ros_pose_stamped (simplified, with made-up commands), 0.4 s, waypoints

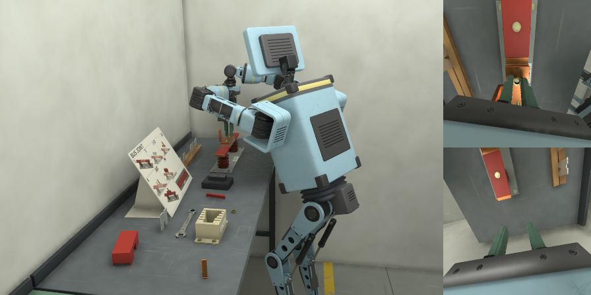R 612 -159 247, 1 1 -100, 86 52 1, 38. L 470 14 139, 1 -1 -100, -95 -30 0, 17. Base. Camera -1003 1587 724, 67 -68 -29, -72 -69 -4
right_pose: {position: {x: 0.6118, y: -0.1586, z: 0.2470}, orientation: {x: 0.491, y: 0.871, z: 0.007, w: 0.002}}
right_gripper: {position: 0.0383}
left_pose: {position: {x: 0.4697, y: 0.0143, z: 0.1393}, orientation: {x: 0.807, y: -0.590, z: 0.004, w: 0.000}}
left_gripper: {position: 0.0166}
base: {forward: 0.0000, left: 0.0000, turn_left: 0.000}

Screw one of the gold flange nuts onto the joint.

right_pose: {position: {x: 0.6120, y: -0.1581, z: 0.2473}, orientation: {x: 0.491, y: 0.871, z: 0.007, w: 0.002}}
left_pose: {position: {x: 0.4703, y: 0.0162, z: 0.1382}, orientation: {x: 0.446, y: -0.895, z: 0.003, w: -0.003}}
left_gripper: {position: 0.0145}
base: {forward: 0.0001, left: 0.0001, turn_left: 0.000}
